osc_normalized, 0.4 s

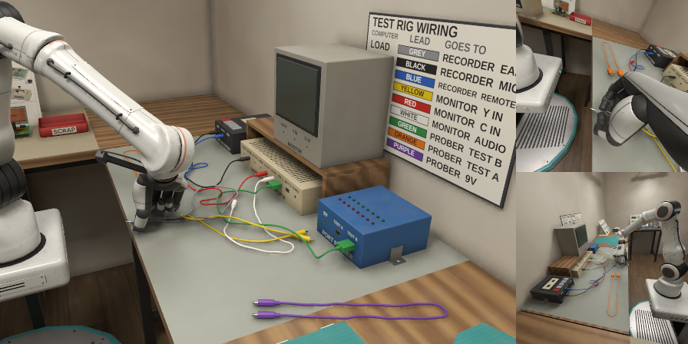R 355 -172 -3, -28 13 -95, 37 93 2, 0, tips 25 53 153, 28 77 155, 9 62 101, -14 57 90, -30 56 81. Base. Camera 223 -1093 519, 39 83 -40, 90 -43 0

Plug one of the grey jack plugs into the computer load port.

[0.005, 0.002, 0.080, 0.000, 0.000, 0.000, 1.00, 0.003, 0.001, 0.006, 0.004, 0.004, 0.008, 0.001, 0.001, -0.039, 0.001, 0.006, -0.039, -0.003, 0.008, -0.029, 0.000, 0.000, 0.000]
